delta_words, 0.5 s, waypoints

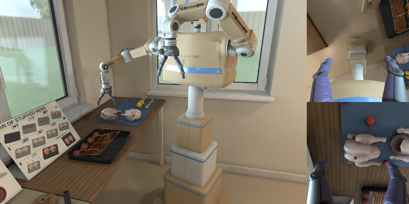R -386 532 1551, -5 100 1, 96 5 -28, 126, tips 0 -81 143, 0 80 143. L 85 206 1061, 0 100 0, -80 0 59, 126, tips 0 75 146, 0 -74 147. Base. Camera 659, -1 32 95, 100 3 0

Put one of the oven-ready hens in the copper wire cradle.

R right 12 down 61 away 6 tipaway 0t500500500i500500500 L right 0 tipaway 0
